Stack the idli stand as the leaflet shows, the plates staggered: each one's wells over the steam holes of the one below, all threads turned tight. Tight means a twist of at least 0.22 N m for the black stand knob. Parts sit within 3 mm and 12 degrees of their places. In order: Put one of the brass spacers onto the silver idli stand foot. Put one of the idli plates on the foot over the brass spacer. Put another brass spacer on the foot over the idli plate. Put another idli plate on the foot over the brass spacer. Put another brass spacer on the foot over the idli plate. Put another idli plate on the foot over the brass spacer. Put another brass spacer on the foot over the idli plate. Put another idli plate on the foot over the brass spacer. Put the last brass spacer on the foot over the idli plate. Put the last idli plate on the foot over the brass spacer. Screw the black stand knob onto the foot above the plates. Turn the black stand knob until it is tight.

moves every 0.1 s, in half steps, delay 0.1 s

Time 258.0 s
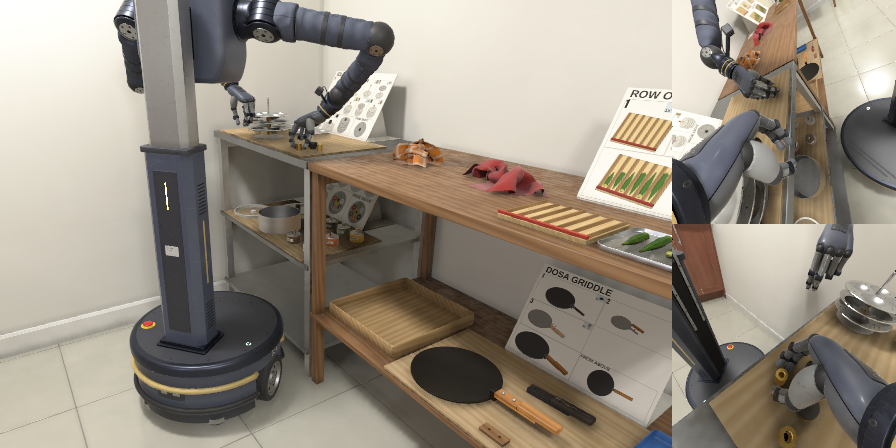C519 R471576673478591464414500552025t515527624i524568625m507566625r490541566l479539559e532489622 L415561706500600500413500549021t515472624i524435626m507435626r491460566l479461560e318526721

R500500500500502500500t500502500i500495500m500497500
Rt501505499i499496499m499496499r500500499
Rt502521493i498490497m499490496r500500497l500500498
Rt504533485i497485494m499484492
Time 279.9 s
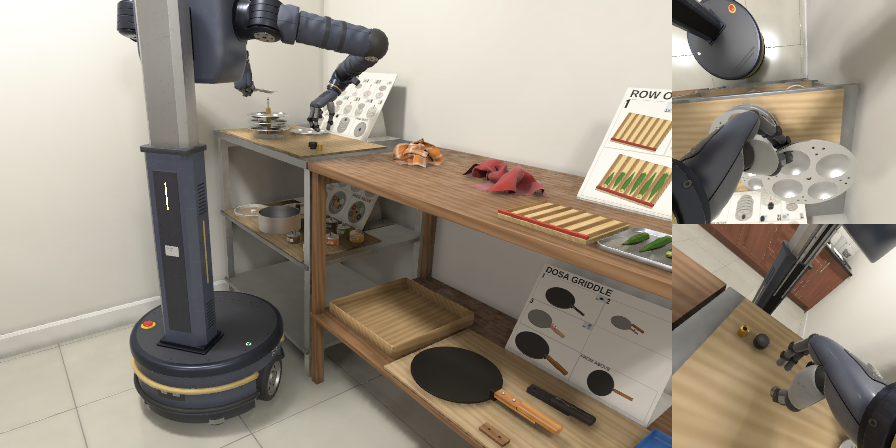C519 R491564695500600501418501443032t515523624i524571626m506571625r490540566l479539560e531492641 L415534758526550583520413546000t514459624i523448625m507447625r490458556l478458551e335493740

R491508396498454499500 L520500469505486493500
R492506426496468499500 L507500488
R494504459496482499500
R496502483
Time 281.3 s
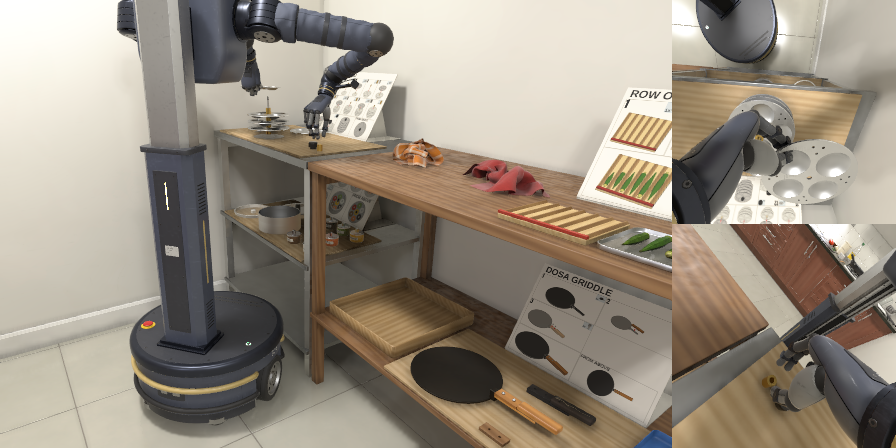C519 R489566670500600500444500417032t515523624i524571626m506571625r490540566l479539560e533489629 L420533750518546587509411545000t514459624i523448626m507447625r490457556l478458551e344495740

hold
L500500500500498500500
L502498494
L508500479
L516502465
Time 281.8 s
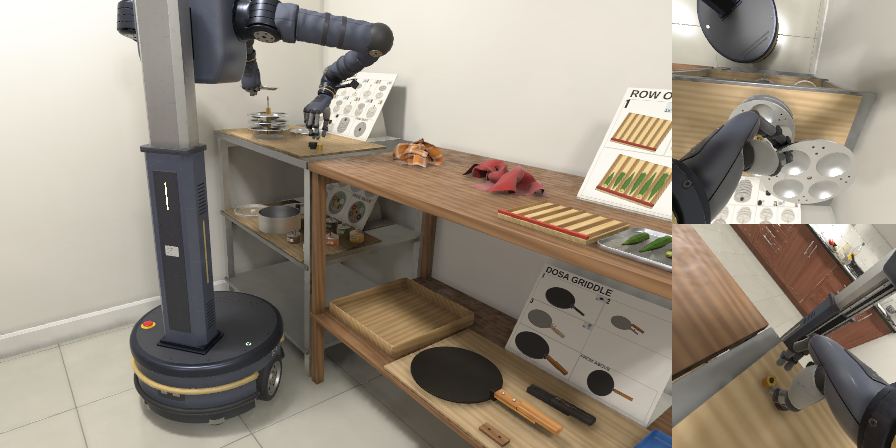C519 R489566670500600500444500417032t515523624i524571626m506571625r490540566l479539560e533489629 L421533750517546587509411545000t514459624i523448626m507447625r490457556l478458551e344495740

L523502451501500498500e537494499
L527502440499500497500e545480500
L529502436e551472500
L528504438e555472497
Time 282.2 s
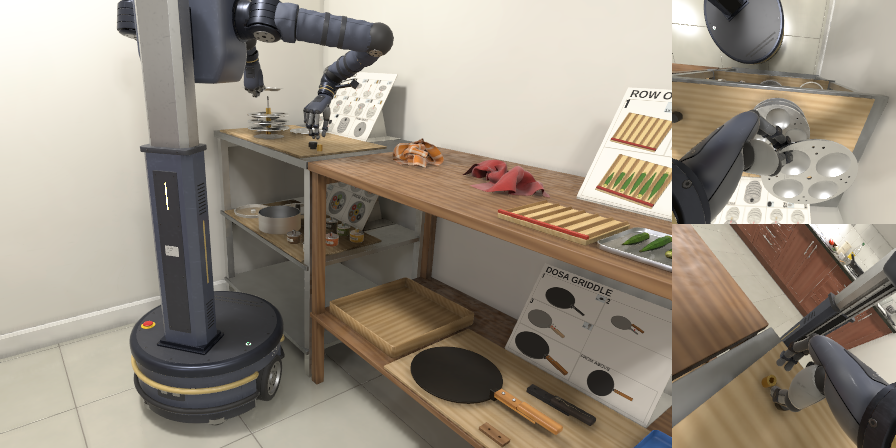C519 R489566670500600500444500417032t515523624i524571626m506571625r490540566l479539560e533489629 L425534739517546587508411545000t514459624i523448626m507447625r490457556l478458551e352494740

L525504447498500499500e548488493
L518508458e535502492
L510516474
L504516491
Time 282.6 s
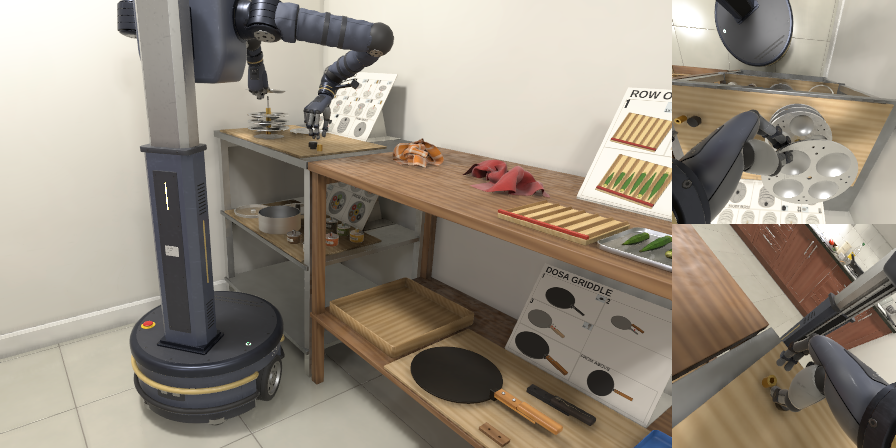C519 R489566670500600500444500417032t515523624i524571626m506571625r490540566l479539560e533489629 L431535727518547587508412546000t514459624i523448626m507447625r490457556l478458551e362491738

L501510498
L501504498
hold
Lt509462477m498518490
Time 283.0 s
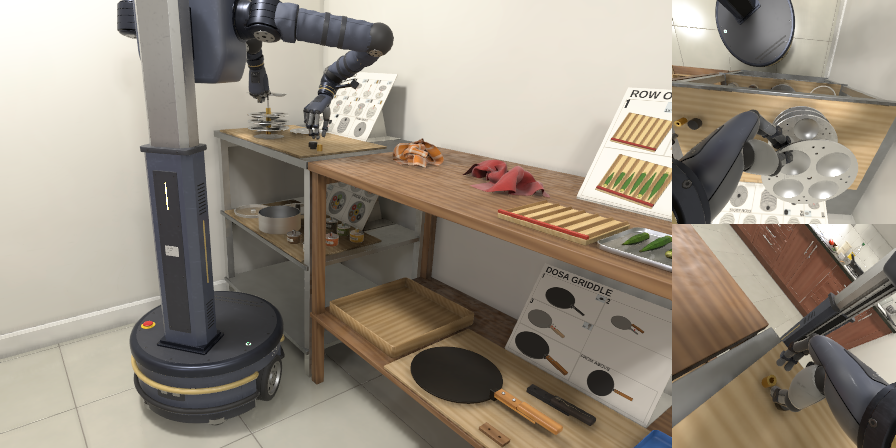C519 R489566670500600500444500417032t515523624i524571626m506571625r490540566l479539560e533489629 L431538726518547587508412546000t514459624i523448626m507447625r490457556l478458551e363493738

hold
hold
L497506501
L499512502
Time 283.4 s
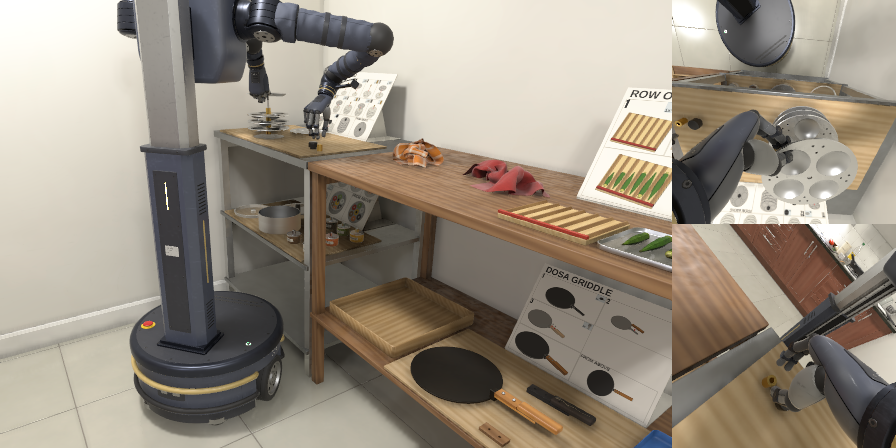C519 R489566670500600500444500417032t515523624i524571626m506571625r490540566l479539560e533489629 L431538726518547586508412546000t514459624i523447626m506447625r490457556l478458551e363493738

L500514500
L501514498
L500516500
L498516499
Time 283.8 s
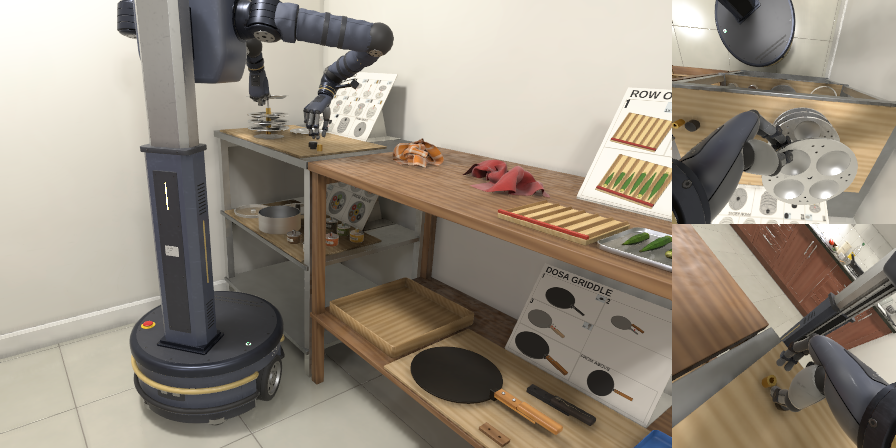C519 R489566670500600500444500417032t515523624i524571626m506571625r490540566l479539560e533489629 L431541726518547586508412546000t515459624i523447626m506447625r490457556l478458551e363494738

hold
L500502500
hold
hold
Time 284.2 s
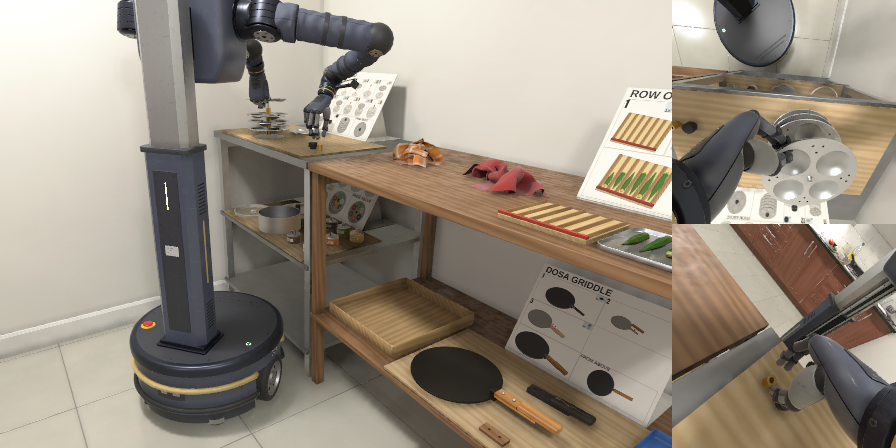C519 R489566670500600500444500417032t515523624i524571626m506571625r490540566l479539560e533489629 L431543726518547586508412546000t515459624i523447626m506447625r490457556l478458551e363495737

R500520500500498500500 L499508502491502501500
R500540500 L499518504481504504500
R497546501 L497526503483502504500
R499540502 L497528503491500501500
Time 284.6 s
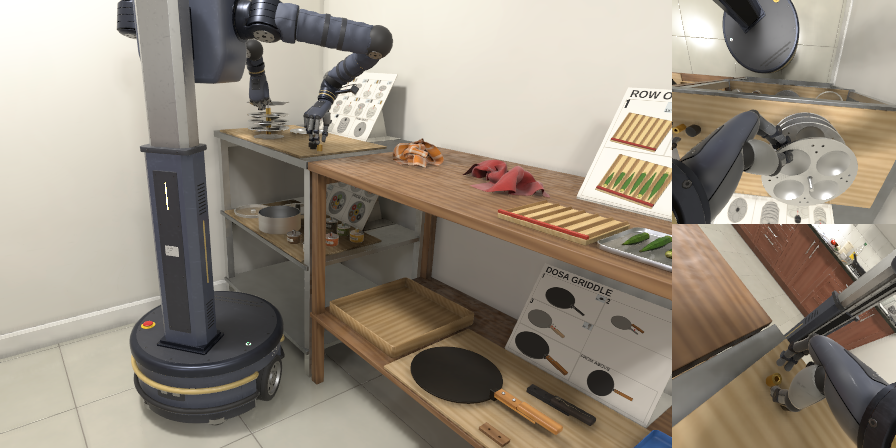C519 R489572670500600500445500416032t515523624i524571626m506571625r490540566l479539560e532491630 L431546726518555582510416554000t515459624i523447626m506447625r490457556l478458551e361496738

R500522500 L499518502496500500500
R500506500
hold
hold
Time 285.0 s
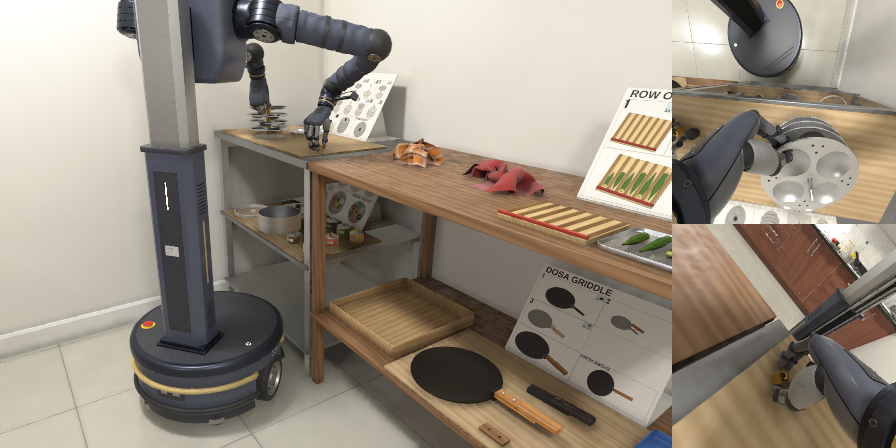C519 R489576670500600500445500416032t515523624i524571626m506571625r490540566l479539560e532493632 L431550727518558580511418557000t515459624i523447626m506447625r490457556l478458551e360499737

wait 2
Rt500508500i500493499m500492500 Lt504480492i498511496m499509496
R498500499500498500500t500511500m500489500 L500500500500498500500t500499500i500501500m500501500
Ri499493500m500495500 Lt500501500i500499500m500499500
R500500500499502502500t500503500i499495500m500495500 Lt500502500i499497500m501497500
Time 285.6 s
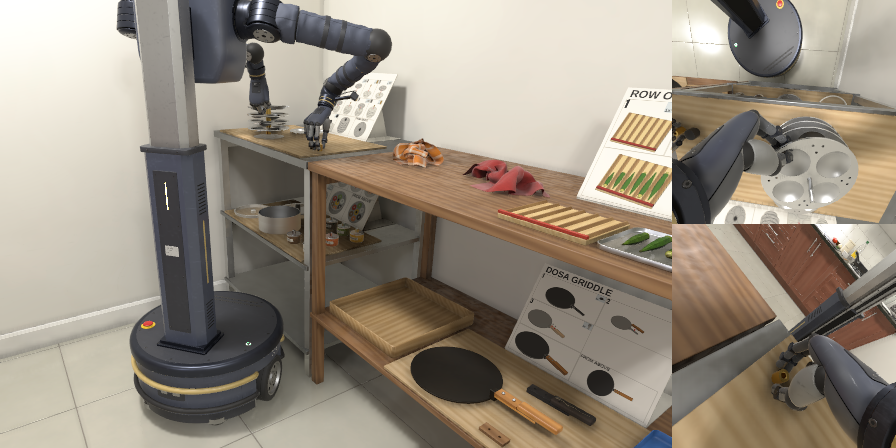C519 R489576670500600500445500416020t515529624i524565625m506564626r490540566l479539560e532493632 L431549726518558580510418557000t514460624i524447626m505447626r490457556l478458551e360499737

Rt500499500i500496500 L499500502500502500500t500503499i500495499m500496499
Rt501511496i499495498m500493497r500500499l500500499 L499500497t501507500i500490500m500492500r500501502l500501501
Rt502522492i499492497m499491495r500500497l500500497 L496500483t501509500i500490500m500491500r500502506l501503503
R500496500 L492498465i500494500m500494500r500501504l500501504
